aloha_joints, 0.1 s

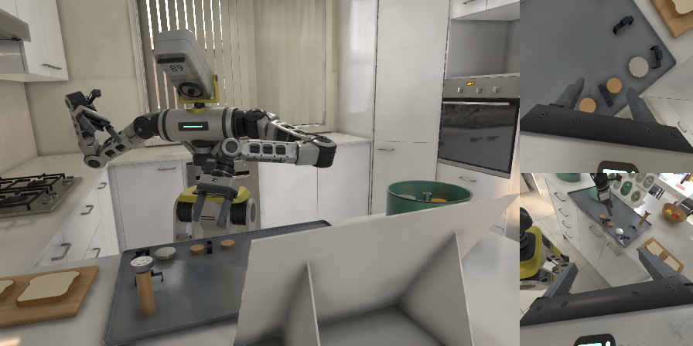R joints -9 61 59 135 -50 92 -47, 260 -256 308, 33 76 -56, 91 -11 40, 110. L joints 60 58 -65 126 -126 74 47, 456 181 98, 51 -18 -84, -31 -95 1, 76. Torso joints 464. Base. Camera 1267 540 430, -94 -24 -23, -24 97 -4
[1.048, 1.015, -1.141, 2.196, -2.207, 1.291, 0.823, 0.69, -0.152, 1.072, 1.028, 2.357, -0.878, 1.603, -0.823, 1.00, 0.464, 0.000, 0.000, 0.000]

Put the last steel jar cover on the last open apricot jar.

[1.081, 0.889, -1.204, 2.146, -2.235, 1.261, 0.761, 0.69, -0.149, 1.078, 1.029, 2.354, -0.873, 1.602, -0.820, 1.00, 0.462, 0.000, 0.000, 0.000]
